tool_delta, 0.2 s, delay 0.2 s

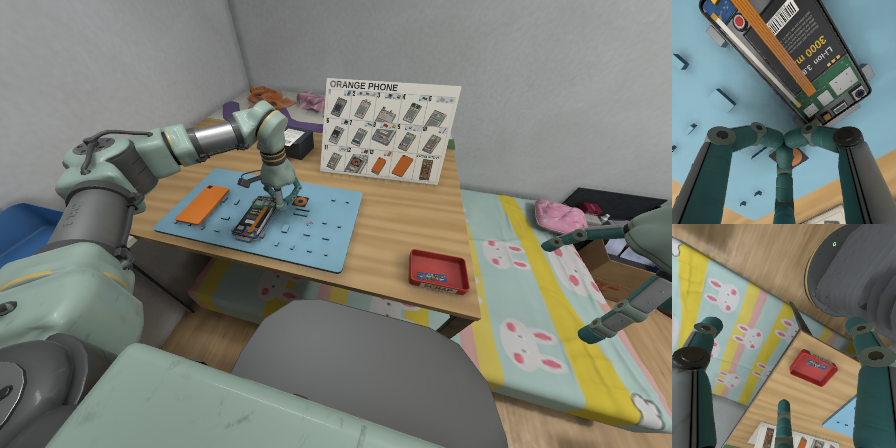R 377 301 140, 0 100 0, -97 0 26, 142, tips 0 -82 147, 71 41 147, -71 41 147. L -154 462 490, 0 100 0, -90 0 44, 3, tips 0 10 132, 9 -5 132, -8 -4 132. Base. Camera 499, 0 75 66, 100 0 0

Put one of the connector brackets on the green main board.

R500500500500500500500 L530556500500500477497t500499499i499500499m502500499 B500500500
